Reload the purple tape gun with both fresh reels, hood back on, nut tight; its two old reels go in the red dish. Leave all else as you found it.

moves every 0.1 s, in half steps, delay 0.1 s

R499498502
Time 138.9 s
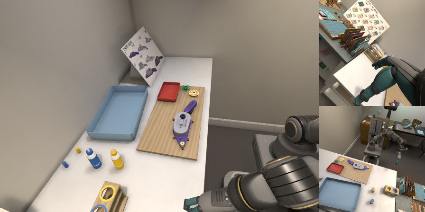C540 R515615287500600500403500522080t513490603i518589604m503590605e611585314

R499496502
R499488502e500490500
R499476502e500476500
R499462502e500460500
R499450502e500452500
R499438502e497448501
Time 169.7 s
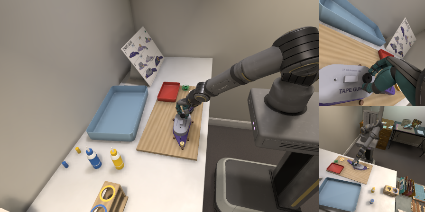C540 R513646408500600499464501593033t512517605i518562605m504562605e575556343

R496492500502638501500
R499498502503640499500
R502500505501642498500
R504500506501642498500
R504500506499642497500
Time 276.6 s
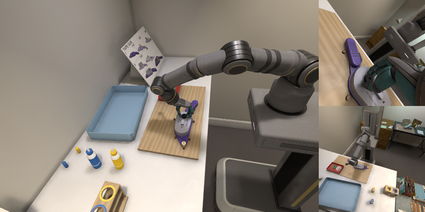C540 R515648408500600500599500490019t509523604i519553605m503555605e552564382

Rt507506499
hold
R501502498500502500500t507508499i499496499
R502502501500516500500t506507499i499496499
R502502501500534500500
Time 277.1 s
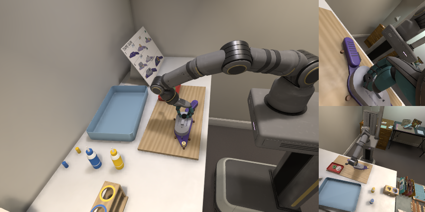C540 R515648408500600500599500487020t511522604i518555605m503555605e552564382

R501502503500536500500t506506499m500499500
hold
R501502503t506506499
hold
hold
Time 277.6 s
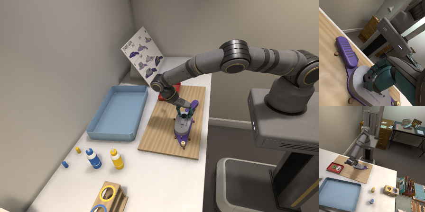C540 R515648408500600500596500472020t510522604i518555605m503554605e552564384

Rt504504499i499498499
R502502501500504500500t501501500i500499500
Rt500499500i500501500m500501500
Rt500498500i500501500m500502500
Rt501498500i500503500m500503500
R499498502498500499500t501497500i500503500m500503500
R499476502498494499500t502493500i500508500m500507500
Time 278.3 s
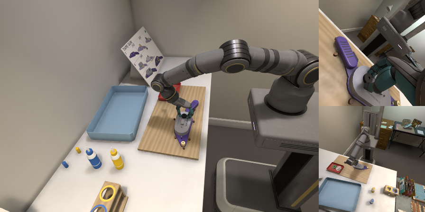C540 R515648408500600500595501470023t509520604i518557605m503557605e552564384

R502446501500486500500t503490500i500510500m500508500
R515414496500464500500t503494500i500507500
R529400492500442500500t502498500i500503500
R538406490500426500500
R539424488500424500500
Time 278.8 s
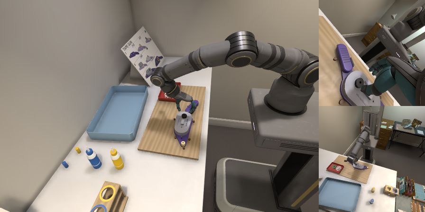C540 R517634407499600500600501493040t512512604i518566605m503565605e558551378

R530452493501446498500
hold
R506492501
hold
hold
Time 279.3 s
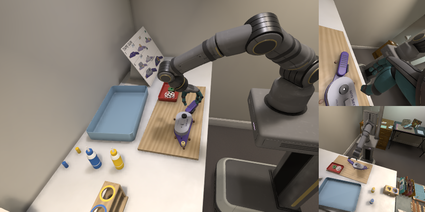C540 R522626406500600500598500522040t513513604i518566605m503565605e563544374

hold
hold
hold
hold
hold
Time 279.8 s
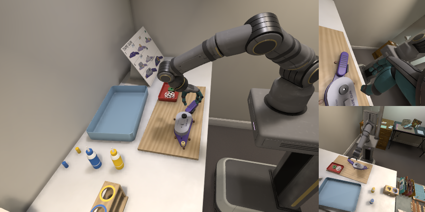C540 R522626406500600500598500522040t513513604i518566605m503565605e563544374

hold
hold
hold
hold
hold
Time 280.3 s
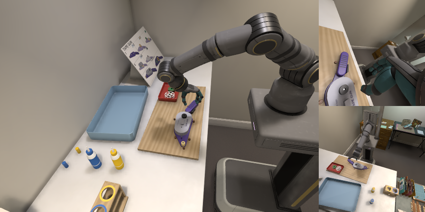C540 R522626406500600500598500522040t513513604i518566605m503565605e563544374

done
